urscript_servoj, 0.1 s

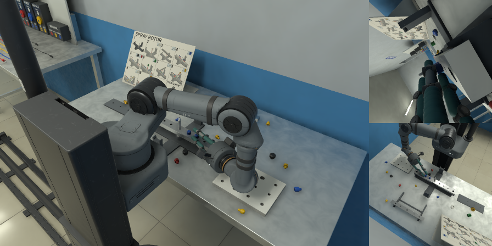R joints -20 97 79 98 2 104 -135, 394 -1 83, 37 92 -11, 18 -19 -96, 26. Torso joints 796. Base. Camera -273 -501 777, 61 51 -61, 64 -77 -1
servoj([-0.3512, 1.6940, 1.3732, 1.7131, 0.0386, 1.8212, -2.3562])
rq_move(203)
set_torso([0.796])
set_base([0.000, 0.000, 0.0000])

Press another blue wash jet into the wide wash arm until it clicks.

servoj([-0.3537, 1.6964, 1.3537, 1.7277, 0.0358, 1.8271, -2.3560])
rq_move(181)
